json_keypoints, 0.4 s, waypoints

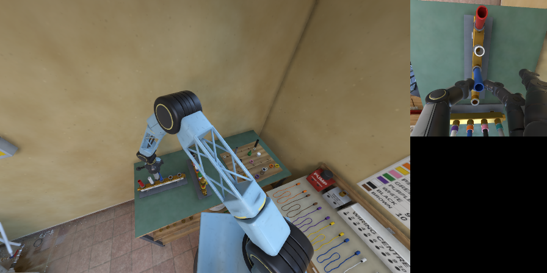R 480 574 193, 5 3 -100, 93 37 5, 15, tips 0 -20 175, 30 95 176, 0 18 177, -30 96 176. Base. Head 3 47. Camera 20 209 1103, 68 4 -73, 5 -100 0
{"arm": {"points": [474.7, 571.0, 312.9, 464.4, 567.7, 192.2, 496.6, 580.7, 194.1], "thumb": [0.0, -19.8, 175.1], "index": [30.3, 94.9, 176.4], "middle": [0.0, 18.3, 177.3], "ring": [-30.3, 95.6, 175.8]}, "base": [0.0, 0.0, 0.000], "head": [0.054, 0.820]}

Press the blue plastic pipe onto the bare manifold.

{"arm": {"points": [475.1, 572.1, 292.6, 470.7, 570.4, 172.2, 489.5, 577.9, 173.1], "thumb": [0.0, -0.3, 166.4], "index": [30.3, 94.9, 176.5], "middle": [0.0, -12.7, 162.4], "ring": [-30.3, 95.3, 176.0]}, "base": [0.0, 0.0, 0.001]}
